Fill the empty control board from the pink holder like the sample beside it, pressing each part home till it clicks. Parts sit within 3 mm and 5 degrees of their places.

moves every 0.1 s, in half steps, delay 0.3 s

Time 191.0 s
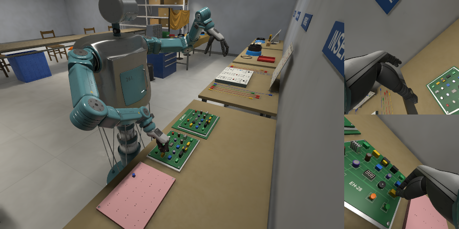C532 R495660415503600498587496451000t514540625i517551625m506544571e436578374 L570559518500600500412500548096t515512623i521394624m504394625e530560581

R498474501t501492500i499511501m500500502
R480454505t501488500i498517501m500500503
R460442507501500502500t501489500
R432448512i499509499e464476479
R410464516501500504500e457486482
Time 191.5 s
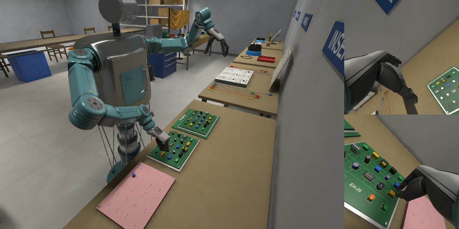C532 R494654416503600498587496451002t515534625i516558626m506544573e435576372 L570559518500600500412500548096t515512623i521394624m504394625e530560581

R410480518501500504500e456498485
R423490515e465506492
R452498509501500502500
R474502505
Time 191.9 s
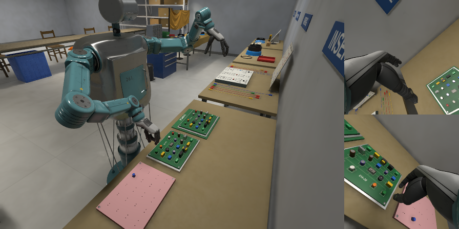C532 R475646419501600499587499452013t515527624i515566625m506544574e426572369 L570559518500600500412500548096t515512623i521394624m504394625e530559581

hold
hold
hold
hold
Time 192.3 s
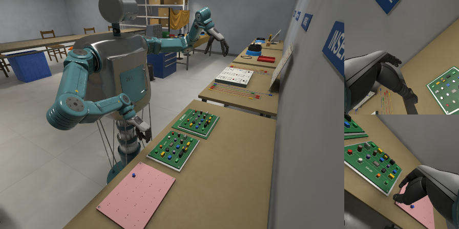C532 R470646420500600500587500452013t515527624i515566625m506544574e423573368 L570559518500600500412500548096t515512623i521394624m504394625e530560581

hold
hold
hold
hold
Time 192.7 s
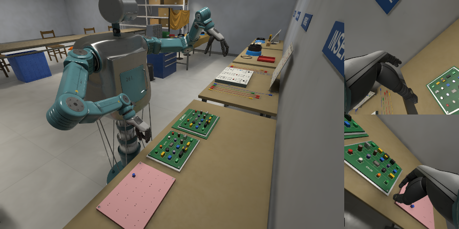C532 R470646420500600500587500452013t515527624i515566625m506544574e423573368 L570559518500600500412500548096t515512623i521394624m504394625e530560581

hold
hold
hold
hold
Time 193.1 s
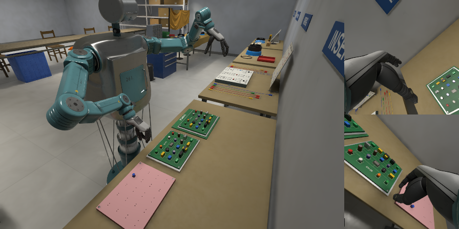C532 R470646420500600500587500452013t515527624i515566625m506544574e423573368 L570559518500600500412500548096t515512623i521394624m504394625e530560581

done
